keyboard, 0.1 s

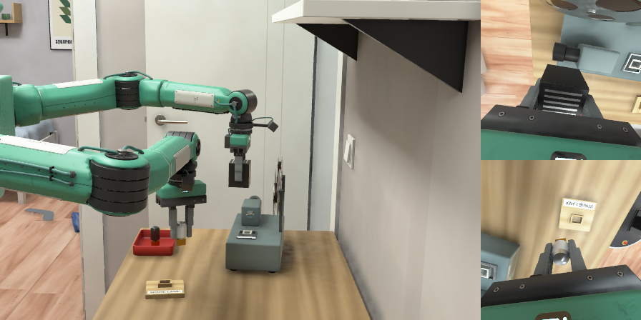R -134 479 1402, -1 100 0, -91 -1 -42, 26. L 5 414 1734, -1 100 0, -12 0 -99, 58. Base. Camera 1414, 0 21 98, 100 -1 0

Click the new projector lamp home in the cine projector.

R> d8 r4 w7 q4 x26 L> x10
